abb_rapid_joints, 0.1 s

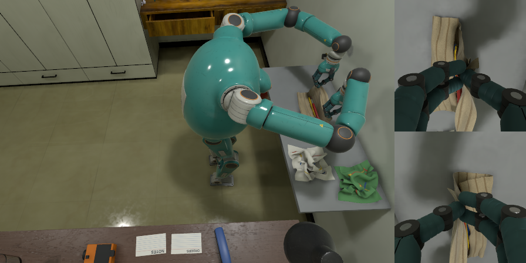R joints 85 49 -65 96 -92 94 67, 474 -128 967, 0 0 -100, -100 5 0, 0, tips 0 -4 142, 12 6 145, -12 5 145. L joints 87 39 -64 89 -94 95 65, 480 64 968, 0 -2 -100, 100 -5 0, 0, tips 0 9 145, 12 -2 145, -12 -3 147. Torso joints 483. Base. Camera -124 -741 1840, -3 53 -85, 100 -2 -5
T_ROB_R: MoveAbsJ [84.9,48.7,-64.9,95.5,-91.6,94.1,66.9], vmax, fine, tool0;
T_ROB_R: g_MoveTo 0.0;
T_ROB_R: Set_thumb [0.0,-3.7,141.7];
T_ROB_R: Set_index [11.5,6.3,144.8];
T_ROB_R: Set_middle [-11.5,5.2,144.8];
T_ROB_L: MoveAbsJ [87.0,39.2,-64.3,89.5,-93.5,94.7,64.6], vmax, fine, tool0;
T_ROB_L: g_MoveTo 0.0;
T_ROB_L: Set_thumb [0.0,8.9,144.8];
T_ROB_L: Set_index [11.5,-1.8,145.1];
T_ROB_L: Set_middle [-11.5,-3.0,146.9];
Set_torso [482.9];
Set_base [0.0,0.0,0.0];

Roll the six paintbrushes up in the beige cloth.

T_ROB_R: MoveAbsJ [84.9,48.8,-64.8,95.8,-91.4,94.2,67.0], vmax, fine, tool0;
T_ROB_R: Set_thumb [0.0,9.1,134.7];
T_ROB_R: Set_index [11.5,-6.6,138.8];
T_ROB_R: Set_middle [-11.5,-5.9,139.5];
T_ROB_L: MoveAbsJ [87.0,39.3,-64.3,89.8,-93.4,94.8,64.9], vmax, fine, tool0;
T_ROB_L: g_MoveTo 0.5;
T_ROB_L: Set_thumb [0.0,-10.3,134.6];
T_ROB_L: Set_index [11.5,11.5,138.6];
T_ROB_L: Set_middle [-11.5,14.2,138.0];
